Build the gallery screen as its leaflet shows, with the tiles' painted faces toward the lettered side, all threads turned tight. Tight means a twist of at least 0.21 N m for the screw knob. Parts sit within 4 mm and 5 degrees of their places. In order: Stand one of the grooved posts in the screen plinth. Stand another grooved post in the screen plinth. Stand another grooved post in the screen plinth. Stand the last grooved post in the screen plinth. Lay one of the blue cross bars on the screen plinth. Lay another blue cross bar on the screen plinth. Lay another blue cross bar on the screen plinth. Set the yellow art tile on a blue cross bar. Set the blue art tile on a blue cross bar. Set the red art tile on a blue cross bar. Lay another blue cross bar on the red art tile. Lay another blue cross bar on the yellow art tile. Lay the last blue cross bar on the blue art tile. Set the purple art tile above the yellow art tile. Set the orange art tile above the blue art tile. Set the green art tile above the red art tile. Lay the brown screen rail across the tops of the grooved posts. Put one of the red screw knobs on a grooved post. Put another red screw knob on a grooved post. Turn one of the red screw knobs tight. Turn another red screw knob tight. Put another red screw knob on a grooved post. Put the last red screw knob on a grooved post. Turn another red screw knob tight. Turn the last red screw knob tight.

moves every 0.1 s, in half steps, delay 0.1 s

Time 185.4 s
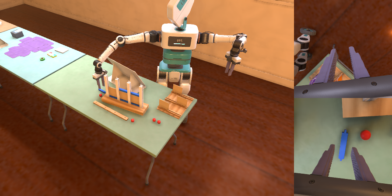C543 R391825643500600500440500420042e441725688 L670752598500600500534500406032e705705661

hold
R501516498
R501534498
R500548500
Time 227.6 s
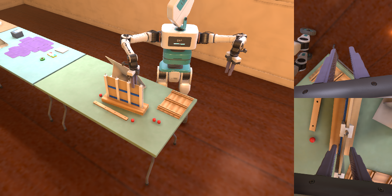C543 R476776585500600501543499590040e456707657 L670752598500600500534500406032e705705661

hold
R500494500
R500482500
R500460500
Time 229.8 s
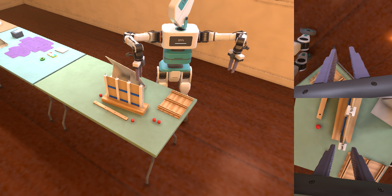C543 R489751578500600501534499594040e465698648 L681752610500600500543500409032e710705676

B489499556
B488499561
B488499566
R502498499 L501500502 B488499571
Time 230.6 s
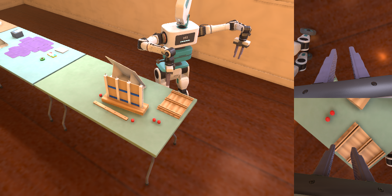C543 R547751564500600501494499600040e497698619 L711752668500600500574500433032e712705741

B485499582
B485499582
B485499581
B485499579
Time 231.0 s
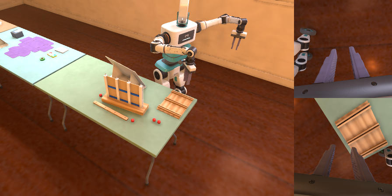C543 R589751569499600501467499594040e530698607 L717752715500600500590500457032e695705789

B486499577
B486499574
B487499571
B488499567
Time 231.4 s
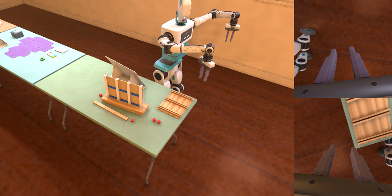C543 R618751580499600500448499585040e549698605 L713752750500600500597500476032e680705814

B489500562
B489500557
B490499551
R498500499 B492499545
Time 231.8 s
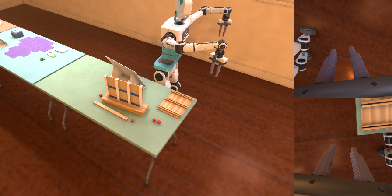C543 R643751596499600500432499574040e570698606 L703752780500600500600500496032e658705837

B493500538
R501500498 L501500496 B495500531
B496500523
R499500497 L501500498 B497500516
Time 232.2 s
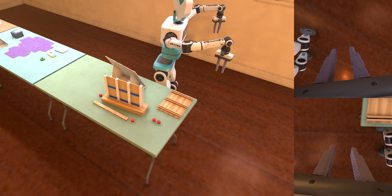C543 R657751609499600500423499564040e584698610 L693752799500600500600500509032e640705850

R497502497 L501500498 B498500508
L501500498 B497500500
B491500492
B481500483
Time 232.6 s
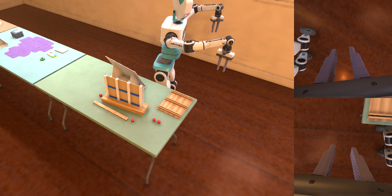C543 R658751610499600500422499563040e585698610 L691752802500600500599500511032e638705851

B470501475
R494496499 B460501467
L498498499 B453502461
B446502455
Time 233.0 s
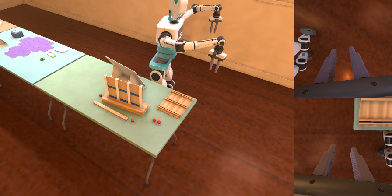C543 R632751607499600500428499569040e554698614 L683752795500600500600500502032e633705848

B441503450
B437503447
B434503445
R498500500 L500500500 B433503444
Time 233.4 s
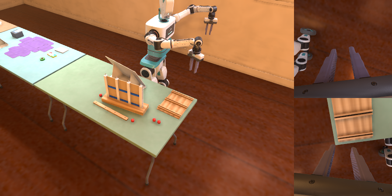C543 R592751606499600500438499578040e521698623 L667752786500600500599500488032e627705845

R498500500 B435504444
B437504446
B441503450
B447502455
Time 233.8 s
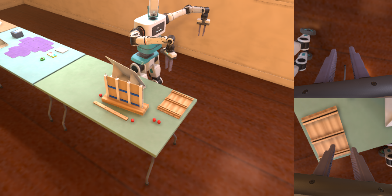C543 R542751614500600500452500588040e474698642 L647752778500600500596500471032e617705843

B454502461
B461501467
R504500500 L504502502 B470501475
B480500483
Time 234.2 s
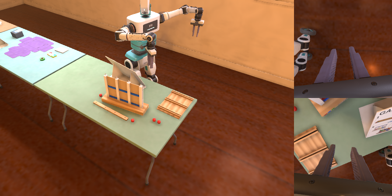C543 R507751625500600500463500593040e443698661 L631752774500600500592500460032e610705843

R506502499 B490500491
L502502500
L502502500
hold
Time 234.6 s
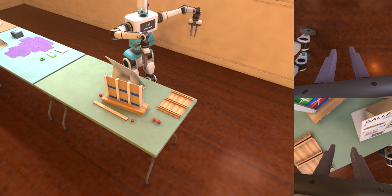C543 R498751628500600500467500594040e435698666 L627752774500600500590500457032e608705843

hold
R498500500
R490500497500502500500
R475500495498504500500
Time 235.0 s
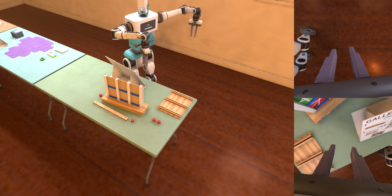C543 R498751628500600500467499594040e436698666 L627752774500600500590500457032e608705843

R452500490498506500500
R430502485498510500500
R413504479496514500500
R403504478494514503500
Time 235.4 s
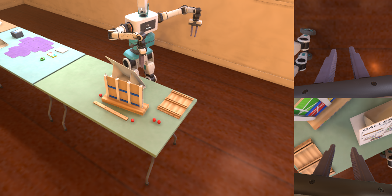C543 R486752625499600498473501596040e423701668 L627752774500600500590500457032e608705843

R399502478496514502500
R399502478496516502500e438514522
R398504476496516502500e442516523
R398504476494514503500e445518525
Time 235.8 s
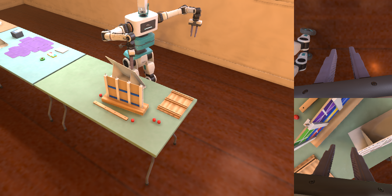C543 R466752621498600496483504598040e412704671 L627752774500600500590500457032e608705843

R398504476494514503500
R399502478496516502500
R399502478496516502500
R398502476494514503500
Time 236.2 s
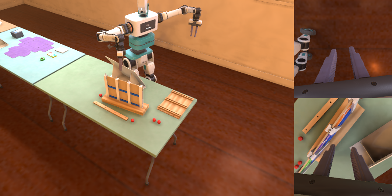C543 R441753615496600492496508600040e399710678 L627752774500600500590500457032e608705843

R396504477494514503500
R397504479494516503500
R399502478494516503500
R398502476496514502500
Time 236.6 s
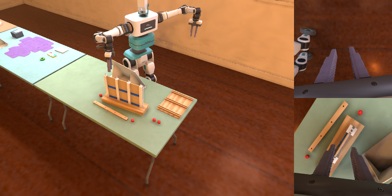C543 R418754610494599489507512599040e393714683 L627752774500600500590500457032e608705843

R398502476496514502500
R401506478494516503500
R411516479494516503500
R427530483494516503500
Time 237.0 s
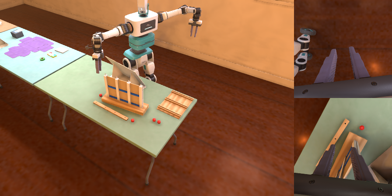C543 R398754606492599487517514598040e391715684 L627752774500600500590500457032e608705843

R450554486492514503500
R471574492492514503500
R487590496494516501500
R498600498494514499500
